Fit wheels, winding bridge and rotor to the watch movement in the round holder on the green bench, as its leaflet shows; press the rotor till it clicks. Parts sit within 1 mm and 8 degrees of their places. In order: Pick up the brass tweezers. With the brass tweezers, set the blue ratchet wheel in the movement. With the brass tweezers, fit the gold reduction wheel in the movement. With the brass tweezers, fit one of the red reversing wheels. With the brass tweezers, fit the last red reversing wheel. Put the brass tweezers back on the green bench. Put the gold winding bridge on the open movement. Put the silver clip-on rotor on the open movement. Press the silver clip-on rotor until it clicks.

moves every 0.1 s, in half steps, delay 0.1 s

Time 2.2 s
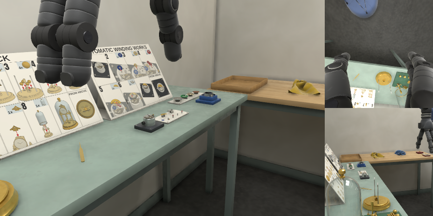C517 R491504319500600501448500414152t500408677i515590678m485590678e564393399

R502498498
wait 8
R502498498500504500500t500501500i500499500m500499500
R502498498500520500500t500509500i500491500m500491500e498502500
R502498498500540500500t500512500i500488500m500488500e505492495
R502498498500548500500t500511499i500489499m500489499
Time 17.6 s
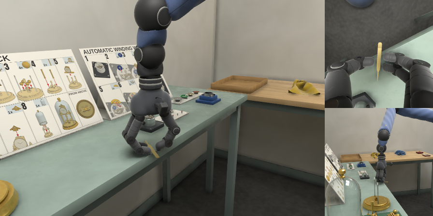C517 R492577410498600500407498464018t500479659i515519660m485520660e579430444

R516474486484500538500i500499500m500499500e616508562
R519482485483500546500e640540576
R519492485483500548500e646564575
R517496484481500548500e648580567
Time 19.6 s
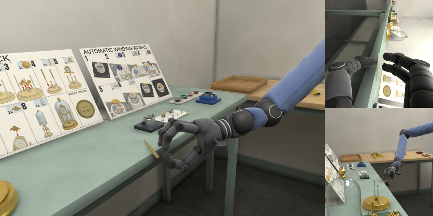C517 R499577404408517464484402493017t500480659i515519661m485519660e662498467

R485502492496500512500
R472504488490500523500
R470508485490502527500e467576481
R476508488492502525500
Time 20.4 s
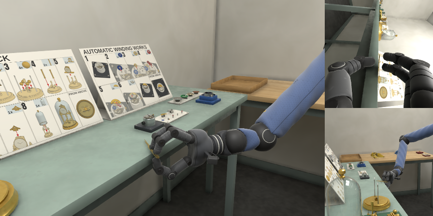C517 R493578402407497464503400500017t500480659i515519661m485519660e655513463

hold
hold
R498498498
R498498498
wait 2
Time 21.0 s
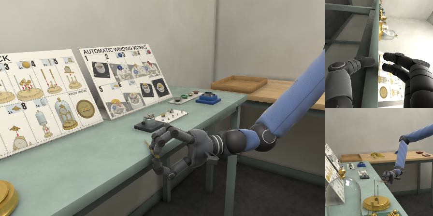C517 R492579402407497464503400500017t500480659i515519661m485519660e655513463

Rt500505500i500494500m500495500
hold
Ri500494500m500495500
Rt500504500i500494500m500495500
Ri500494500m500495500
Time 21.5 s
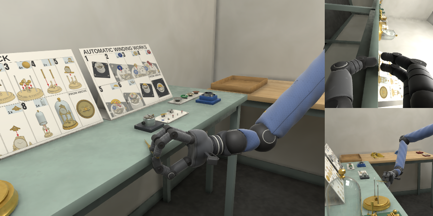C517 R492579402407497464503400500007t500484659i515513661m485514660e655514463

Rt500504500i500494500m500495500
Rt500504499m500500499
Rt500500499i500499499m500499499
R498500498t500501498i500498498m500497498
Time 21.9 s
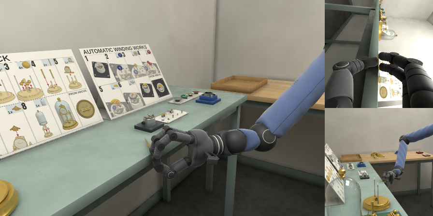C517 R492579402407497464503400500000t500488659i515508661m485512660e655513463

hold
Rt500502499
R500498498
hold
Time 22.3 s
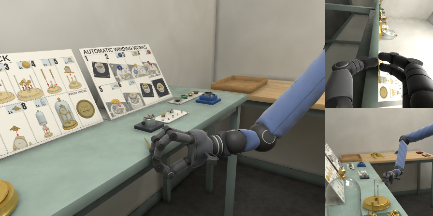C517 R492579402407497464503400500000t500487658i515507660m485511660e655514463

hold
Rm500497499
hold
Rt500501499m500498499
Rt500501500i500499500
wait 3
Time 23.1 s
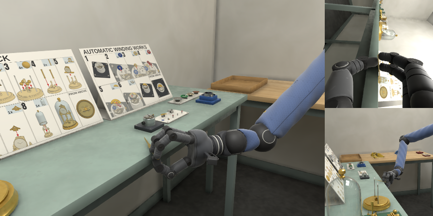C517 R492579402407497464503400500000t500487659i515508660m485511660e655514463

R503484496500498498500t500501499m500497499
R505468497501498494500
R506452499508494477500e536436518
R508444499514490460500i500498499e547406523
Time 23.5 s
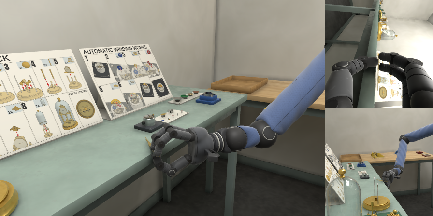C517 R493576402407499464501400500000t500487659i515508661m485510660e656511464

R513442506518486450500m500499500e543398521
R513448508518484448500e524404518
R513452518518482446500e502412514
R512458528520480446500e480420513
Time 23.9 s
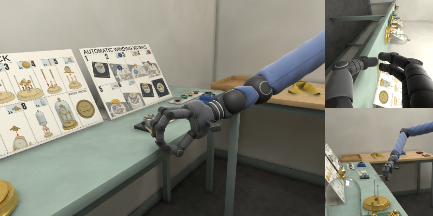C517 R495566403415531458471405488000t500487659i515508661m485510660e664492468

R514462541522478449500e453414513
R517468549522474449500e427402513
R518470555522474449500
R516474557522472449500
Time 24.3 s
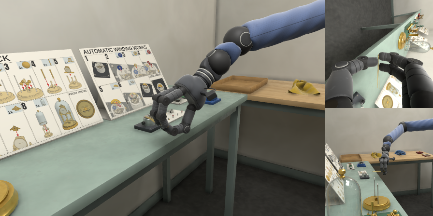C517 R499561411438564454444423469000t500487659i515507660m485510660e657475470

R517480559522472449500
R521484564524474449500e368384480
R528490571524476451500
R533500578523478453500
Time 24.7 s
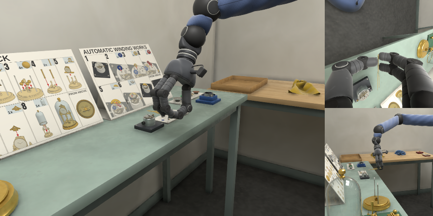C517 R505557427477588459429456445000t500487659i515507660m485510660e629448467

R538514581523482457500
R539520579520488463500e398450464
R538530571517490470500
R531538559516492476500
